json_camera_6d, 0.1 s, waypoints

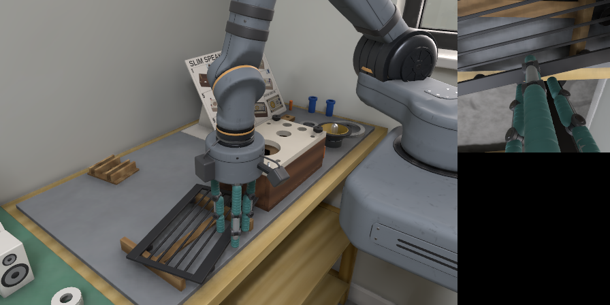R 10 149 708, -1 87 49, -8 -49 87, 41. Base. Camera 524, 0 -89 -47
{"arm": {"position": [0.010, 0.149, 0.708], "rotation": [-0.996, 0.037, -0.076, -0.085, -0.492, 0.866], "gripper": 0.041}, "base": [0.000, 0.000, 0.000]}

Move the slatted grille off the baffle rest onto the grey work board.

{"arm": {"position": [0.009, 0.150, 0.708], "rotation": [-0.996, 0.035, -0.078, -0.085, -0.492, 0.866], "gripper": 0.037}, "base": [0.000, 0.000, 0.000]}
